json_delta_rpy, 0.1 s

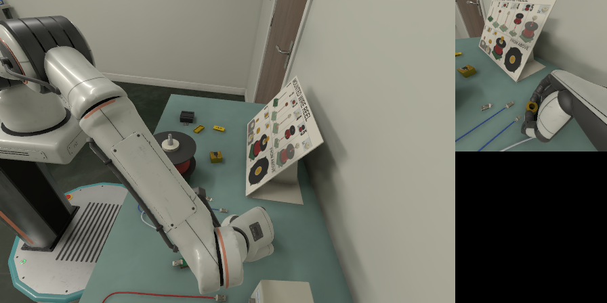R 688 -227 8, -20 41 -89, 90 44 0, 12, tips 24 41 155, 25 87 157, 9 62 93, -14 58 83, -30 58 75. Base. Camera 610 -549 574, 6 75 -66, 99 2 11

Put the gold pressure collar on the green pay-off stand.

{"arm": {"position": {"x": 0.2, "y": 0.0, "z": 15.4}, "rotation": {"roll": 0.0, "pitch": 0.0, "yaw": -0.5}, "grip": 0.00, "ring": {"ring_x": -0.4, "ring_y": 0.4, "ring_z": -1.4}, "little": {"little_x": -0.2, "little_y": 0.3, "little_z": -1.0}}}
